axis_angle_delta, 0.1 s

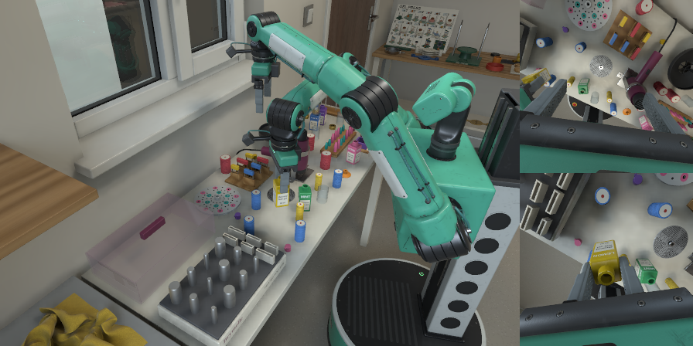R 490 190 179, 1 -1 -100, 42 -91 1, 37. L 579 -3 335, 0 0 -100, 0 -100 0, 110. Base. Camera 378 1016 783, 17 -81 -56, -98 -20 0

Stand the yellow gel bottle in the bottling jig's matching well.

right position: 0.0 -0.1 0.0; rotation: 0.66 -0.74 0.13 0.1; gripper: 3.2
left position: 0.0 -0.1 0.0; rotation: 0.39 -0.92 -0.02 0.1
base: -0.2 0.2 -0.2
